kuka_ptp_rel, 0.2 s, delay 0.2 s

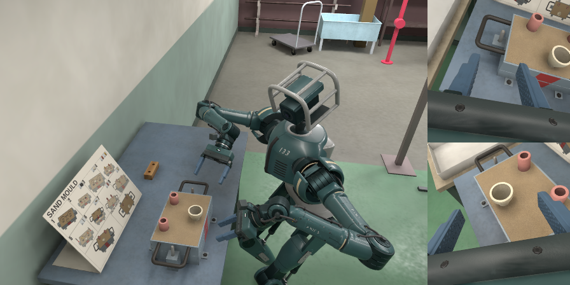R joints 97 30 -77 126 -123 67 61, 430 47 238, 62 58 -54, 68 -73 0, 100. L joints 149 90 -130 126 87 -52 -162, 464 309 228, 75 -33 -57, -39 -92 1, 50. Torso joints 330. Base. Camera 707 1007 1067, -25 -79 -56, -96 29 1

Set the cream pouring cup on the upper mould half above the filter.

R: PTP_REL {A1 0.04, A2 0.06, A3 0.06, A4 0.06, A5 0.08, A6 0.04, A7 -0.01}
